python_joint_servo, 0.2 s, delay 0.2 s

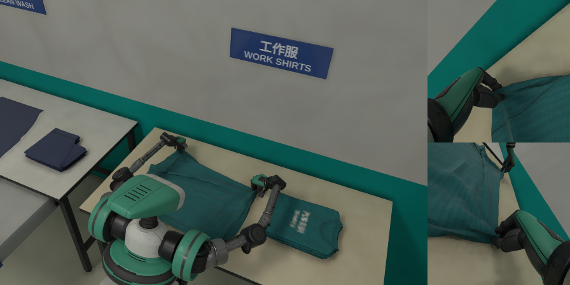R joints 86 36 -50 48 100 -74 -72, 716 -253 828, 19 12 -97, 32 93 17, 0, tips 14 37 125, 22 52 126, 2 50 127, -13 48 122, -28 49 109. L joints 90 26 -54 48 47 -59 17, 801 258 835, 10 1 -100, -100 -1 -10, 0, tips 17 -39 125, 22 -54 127, 7 -51 126, -13 -47 122, -28 -49 109. Torso joints 133. Base. Camera -635 -620 2336, 69 32 -65, 44 -90 2
right.servo_j([1.503, 0.624, -0.869, 0.833, 1.742, -1.283, -1.262])
right.gripper.move(0.000)
right.move_thumb(0.014, 0.037, 0.125)
right.move_index(0.022, 0.052, 0.126)
right.move_middle(0.002, 0.050, 0.127)
right.move_ring(-0.013, 0.048, 0.122)
right.move_little(-0.028, 0.049, 0.109)
left.servo_j([1.562, 0.456, -0.935, 0.844, 0.823, -1.034, 0.304])
left.gripper.move(0.000)
left.move_thumb(0.017, -0.039, 0.125)
left.move_index(0.022, -0.054, 0.127)
left.move_middle(0.007, -0.051, 0.126)
left.move_ring(-0.013, -0.047, 0.122)
left.move_little(-0.028, -0.049, 0.109)
torso.move(0.133)
base.move(0.000, 0.000, 0.000)

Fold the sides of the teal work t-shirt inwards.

right.servo_j([1.506, 0.623, -0.868, 0.829, 1.742, -1.286, -1.263])
right.move_thumb(0.021, 0.080, 0.099)
right.move_index(0.018, 0.027, 0.113)
right.move_middle(0.006, 0.035, 0.118)
right.move_ring(-0.013, 0.047, 0.122)
left.servo_j([1.559, 0.460, -0.937, 0.853, 0.817, -1.031, 0.313])
left.move_thumb(0.022, -0.083, 0.099)
left.move_index(0.019, -0.027, 0.113)
left.move_middle(0.005, -0.038, 0.119)
